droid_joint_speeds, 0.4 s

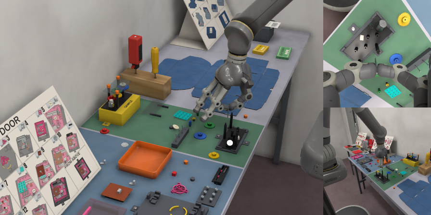R joints 56 17 46 131 -26 41 -57, 455 -78 121, 6 5 -100, 67 74 8, 0, tips 0 -12 157, 30 101 175, 0 8 159, -30 98 175. Torso joints 733. Base. Camera -36 1360 1002, 39 -77 -50, -89 -46 1

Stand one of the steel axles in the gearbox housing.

[0.10, -0.04, 0.07, 0.03, 0.05, 0.02, -0.24, 1.00, 0.000, 0.000, 0.000, 0.000, 0.000, 0.000, 0.000, 0.000, 0.000, 0.000, -0.005, 0.000, 0.000, 0.000, 0.000, 0.000]
